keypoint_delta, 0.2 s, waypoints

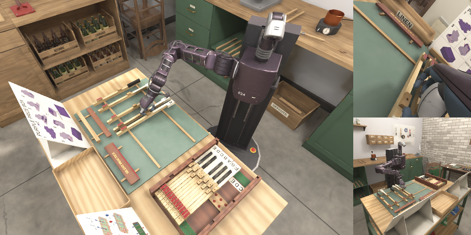R -154 913 761, 0 100 0, -77 0 -64, 23, tips 13 15 91, 13 65 92, 6 37 62, -8 34 55, -18 33 50. Base. Camera 967, 0 78 62, 100 0 0

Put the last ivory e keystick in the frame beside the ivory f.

R501503499495500496504500504t501504500i501495500m500500499r500499499l500500500 B500500500
